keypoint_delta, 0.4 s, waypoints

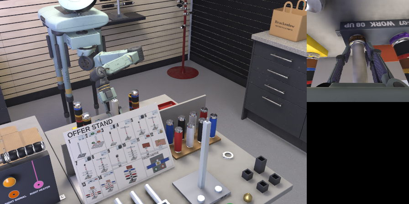R -210 848 1323, 38 78 -49, 84 -8 53, 41. Base. Camera 918, -1 50 87, 100 1 0

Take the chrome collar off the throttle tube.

R498346505505500503496501497 B500500500
